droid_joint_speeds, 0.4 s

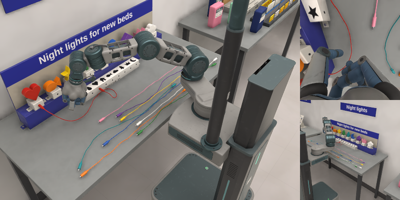R joints 25 -85 53 49 10 63 -81, 529 417 116, 19 17 -97, -67 75 0, 18, tips 0 -39 158, -16 0 127, 0 -2 144, 22 0 96. Torso joints 574. Base. Camera -391 924 1056, 49 -56 -67, -75 -66 0

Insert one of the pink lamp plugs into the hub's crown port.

[0.28, -0.49, -0.19, 0.51, 0.37, -0.28, -0.74, 0.98, 0.000, 0.000, 0.000, 0.000, 0.000, 0.000, 0.000, 0.000, 0.000, 0.000, 0.000, 0.000, 0.000, 0.000, 0.000, 0.000]
